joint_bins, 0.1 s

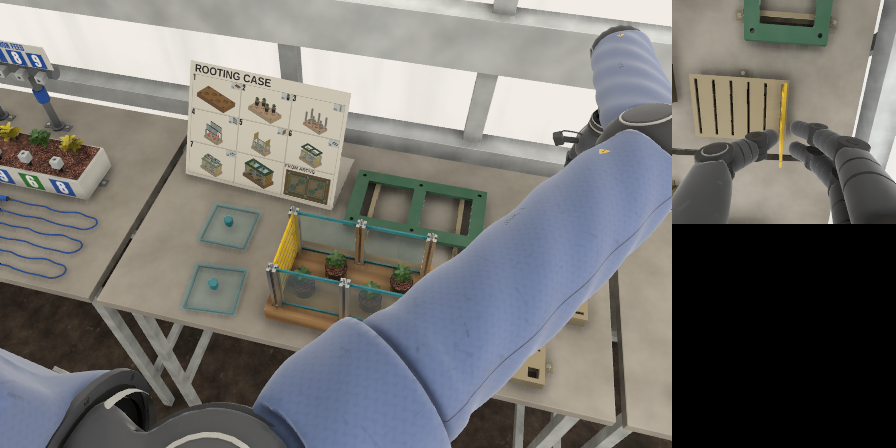R joints 91 37 -121 43 -68 22 98, 954 -617 182, 0 0 -100, 100 3 0, 14, tips 0 -19 177, 15 17 178, -15 17 178. Torso joints 915. Base. Camera 31 -343 1111, 59 17 -79, 27 -96 -1

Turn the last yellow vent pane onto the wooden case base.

125 128 129 127 130 127 128 23 128 128 128 128 128 128 128 128 128 128 128 128 128
